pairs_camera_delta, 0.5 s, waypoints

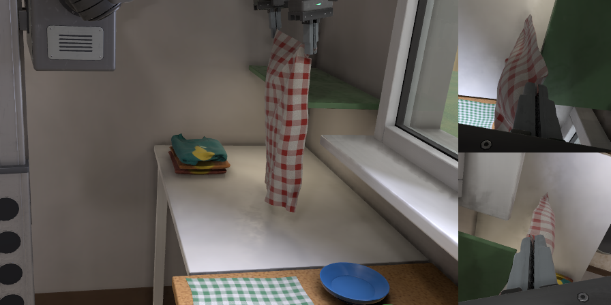R 199 -253 1292, 5 94 35, -75 26 -61, 3. L 138 -349 1556, 9 98 17, 97 -12 20, 2. Base. Camera 1386, 8 -94 -32

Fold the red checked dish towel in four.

R: position x=+9 y=+1 z=-4 rotation rx=+0.2 ry=+18.6 rz=+9.1 grip=-1 | L: position x=+7 y=-3 z=+9 rotation rx=-3.6 ry=-0.3 rz=+1.1 grip=-2 | base forward=+0 left=+0 turn_left=+0.0
